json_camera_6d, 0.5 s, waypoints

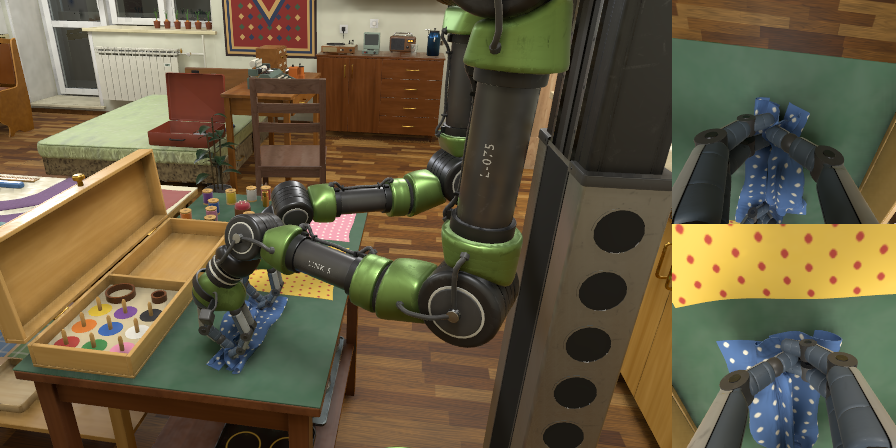R -160 163 1067, -3 91 41, 99 8 -11, 0, tips 0 6 140, 12 5 143, -12 5 143. L -198 218 900, -1 91 42, -99 -7 12, 0, tips 0 -10 139, 12 -19 145, -12 -19 145. Base. Camera 1371, 1 -91 -42
{"right": {"position": [-0.160, 0.163, 1.067], "rotation": [0.136, -0.407, 0.903, 0.990, 0.081, -0.113], "gripper": 0.000, "thumb": [0.000, 0.006, 0.140], "index": [0.012, 0.005, 0.143], "middle": [-0.012, 0.005, 0.143]}, "left": {"position": [-0.198, 0.218, 0.900], "rotation": [-0.141, 0.410, -0.901, -0.990, -0.067, 0.125], "gripper": 0.000, "thumb": [0.000, -0.010, 0.139], "index": [0.012, -0.019, 0.145], "middle": [-0.012, -0.019, 0.145]}, "base": [0.000, 0.000, 0.000]}

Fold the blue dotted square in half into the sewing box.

{"right": {"position": [-0.160, 0.142, 1.057], "rotation": [0.136, -0.407, 0.903, 0.990, 0.082, -0.113], "gripper": 0.000, "thumb": [0.000, 0.024, 0.127], "index": [0.012, -0.011, 0.134], "middle": [-0.012, -0.011, 0.134]}, "left": {"position": [-0.198, 0.206, 0.894], "rotation": [-0.141, 0.410, -0.901, -0.990, -0.067, 0.125], "gripper": 0.000, "thumb": [0.000, -0.027, 0.127], "index": [0.012, 0.000, 0.138], "middle": [-0.012, 0.001, 0.137]}, "base": [0.000, 0.000, 0.000]}
